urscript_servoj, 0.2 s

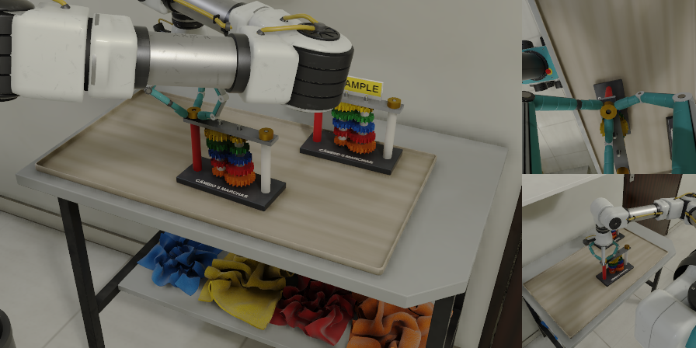R joints 80 48 -80 127 81 -96 117, 493 -143 124, 0 0 -100, 78 -63 0, 22, tips 0 -18 167, 15 8 167, -15 9 167. Torso joints 290. Base. Camera -379 -822 739, 71 43 -55, 52 -85 0
servoj([1.3892, 0.8315, -1.3887, 2.2150, 1.4157, -1.6671, 2.0381])
rq_move(223)
set_thumb([0.000, -0.018, 0.167])
set_index([0.015, 0.008, 0.167])
set_middle([-0.015, 0.009, 0.167])
set_torso([0.290])
set_base([0.000, 0.000, 0.0000])

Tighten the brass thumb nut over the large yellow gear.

servoj([1.3649, 0.8292, -1.3584, 2.2176, 1.4100, -1.6842, 2.6824])
rq_move(245)
set_thumb([0.000, -0.015, 0.166])
set_index([0.010, 0.006, 0.164])
set_middle([-0.011, 0.005, 0.164])
set_base([0.000, 0.000, 0.0002])
